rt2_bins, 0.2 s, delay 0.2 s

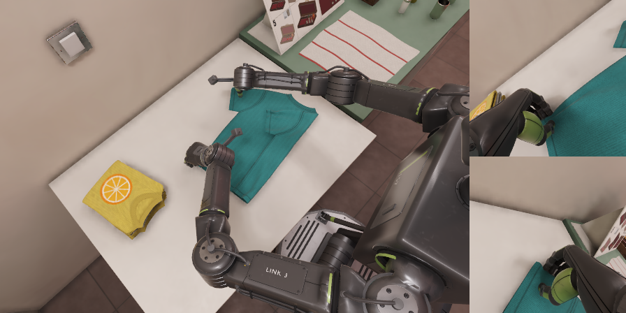R 668 -236 15, 0 1 -100, 58 -82 -1, 26, tips 15 28 124, 21 68 125, 4 68 125, -13 66 122, -28 69 109. L 603 77 13, 0 0 -100, -100 4 0, 10, tips 16 -39 121, 21 -62 124, 4 -66 124, -12 -65 122, -28 -67 109. Base. Camera 249 331 942, 27 -32 -91, -82 -57 -4

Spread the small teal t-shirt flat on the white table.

0 127 129 127 128 128 128 247 128 128 128 128 127 128 128 127 128 128 126 128 128 127 128 126 128 128 128 128 128 255 128 127 128 128 130 128 128 130 128 128 129 128 128 130 128 128 128 128
